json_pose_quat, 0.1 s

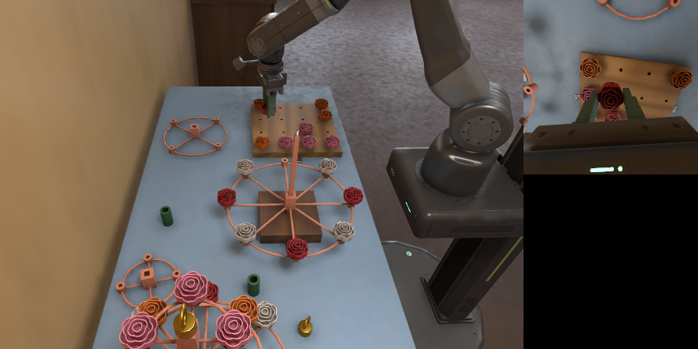R 502 -271 127, 0 0 -100, 21 -98 0, 39. Base. Camera 571 662 727, -4 -73 -68, -100 4 2
{"arm": {"position": [0.502, -0.271, 0.127], "rotation": [0.000, 0.994, 0.107, -0.002], "gripper": 0.039}, "base": [0.000, 0.000, 0.000]}

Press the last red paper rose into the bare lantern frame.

{"arm": {"position": [0.491, -0.219, 0.141], "rotation": [-0.001, 0.994, 0.107, -0.002], "gripper": 0.038}}
